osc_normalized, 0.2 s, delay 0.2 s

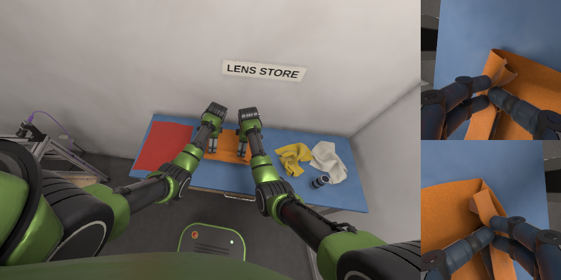R 526 -76 893, -56 0 -83, -82 14 55, 0, tips 0 -5 143, 12 7 145, -12 7 145. L 524 77 893, -56 -1 -83, 82 16 -56, 0, tips 0 6 142, 12 -8 145, -12 -8 145. Base. Camera 101 11 1710, 51 9 -86, 17 -99 0

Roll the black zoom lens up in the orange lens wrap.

[0.027, 0.003, -0.026, -0.005, 0.021, -0.019, 1.00, 0.000, 0.000, 0.000, 0.000, 0.000, 0.000, 0.000, 0.000, 0.000, 0.027, -0.001, -0.028, 0.007, 0.027, 0.019, 1.00, 0.000, 0.000, 0.000, 0.000, 0.000, 0.000, 0.000, 0.000, 0.000, 0.000, 0.000, 0.000]
